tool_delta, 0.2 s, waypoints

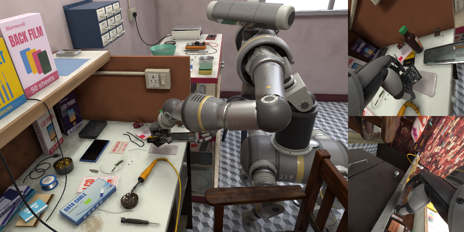R 59 629 897, -95 31 2, -3 0 -100, 39, tips 13 4 104, 13 74 105, 5 38 54, -8 35 48, -18 35 44. L -73 583 815, 1 100 -2, 62 -2 -78, 22, tips 13 -15 91, 14 -64 92, 5 -37 57, -8 -35 51, -18 -34 46. Camera 1386, -3 50 86, 100 6 0

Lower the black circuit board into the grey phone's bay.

R500500500500500500485t501508500i500491500m500500500r500500500l501499501 L515503500500501519486t500495499i501505499m500500500r500500499l500500500
